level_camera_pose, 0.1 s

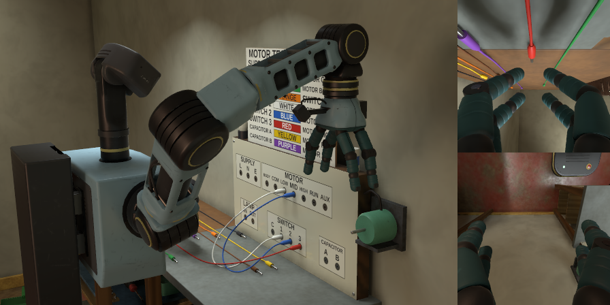R 183 251 1001, -1 100 0, -47 -1 88, 112, tips 19 -66 131, 19 66 131, -19 66 131, -19 -66 131. L -219 622 1894, -35 64 69, -89 0 -45, 22, tips 18 19 132, 19 -19 131, -19 -19 131, -19 19 131. Base. Camera 691, -1 20 98, 100 3 0
R546563500499600500453499588112t500500500i500500500m500500500r500500500 L445655723465564569411500455022t500500500i500500500m500500500r500500500 B500500500

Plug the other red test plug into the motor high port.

R545562501499600500453500588112 L445656724465564569411500455022 B506484500
